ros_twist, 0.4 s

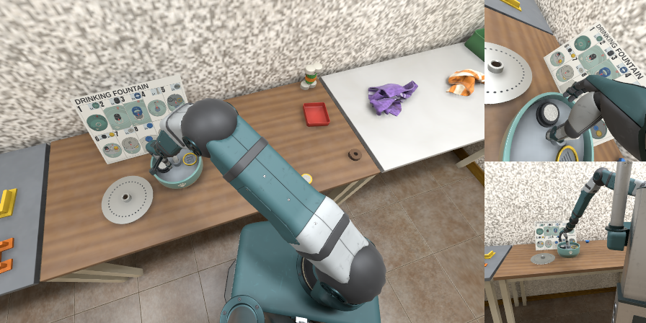R 386 562 122, 0 0 -100, 52 85 0, 76, tips 15 1 125, 21 93 126, 4 91 125. Base. Camera 4 183 923, 46 7 -88, 15 -99 0

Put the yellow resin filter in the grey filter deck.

twist: {linear: {x: 0.018, y: -0.196, z: 0.091}, angular: {x: -0.01, y: -0.01, z: -0.21}}
gripper: {position: 0.079}
thumb: {thumb_x: -0.001, thumb_y: 0.003, thumb_z: 0.001}
index: {index_x: 0.000, index_y: -0.004, index_z: 0.001}
middle: {middle_x: 0.000, middle_y: 0.000, middle_z: 0.000}
cmd_vel: {linear: {x: 0.000, y: 0.000}, angular: {z: 0.000}}
